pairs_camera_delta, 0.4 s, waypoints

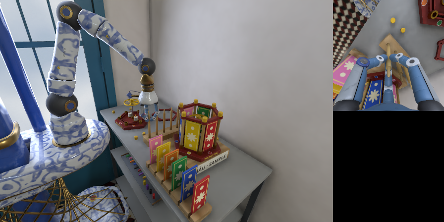R -87 37 790, -2 89 46, 64 -34 68, 6, tips 0 -11 145, 10 5 146, -10 5 145. Base. Camera 542, 2 -89 -46

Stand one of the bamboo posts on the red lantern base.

position x=-20 y=-46 z=-6 rotation rx=+0.0 ry=+0.0 rz=+0.0 grip=-6 thumb thumb_x=+0 thumb_y=+14 thumb_z=-7 index index_x=-18 index_y=-9 index_z=-12 middle middle_x=+18 middle_y=-9 middle_z=-12 | base forward=+0 left=+0 turn_left=+0.0
